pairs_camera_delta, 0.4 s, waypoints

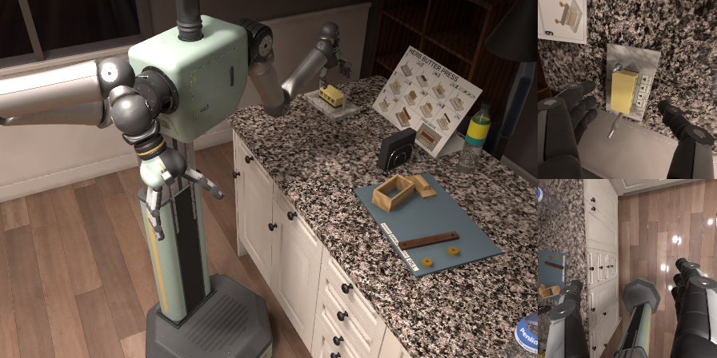R -171 67 1077, 38 82 43, -84 50 -22, 126, tips 0 -75 145, 23 74 147, 0 74 147, -23 74 147. L 273 -416 2120, 19 61 77, -79 56 -25, 88, tips 0 53 145, 23 -52 147, 0 -52 147, -23 -52 147. Base. Camera 1187, 1 -77 -63

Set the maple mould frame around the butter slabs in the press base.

R: position x=+0 y=+1 z=+0 rotation rx=+0.0 ry=+0.0 rz=-0.1 index index_x=+0 index_y=+0 index_z=+0 middle middle_x=+0 middle_y=+0 middle_z=+0 | L: position x=+8 y=+86 z=-115 rotation rx=-6.0 ry=-8.0 rz=-22.4 grip=+1 thumb thumb_x=+0 thumb_y=+0 thumb_z=+0 index index_x=+0 index_y=+0 index_z=+0 middle middle_x=+0 middle_y=+0 middle_z=+0 ring ring_x=+0 ring_y=-1 ring_z=+0 | base forward=+0 left=+0 turn_left=+0.0
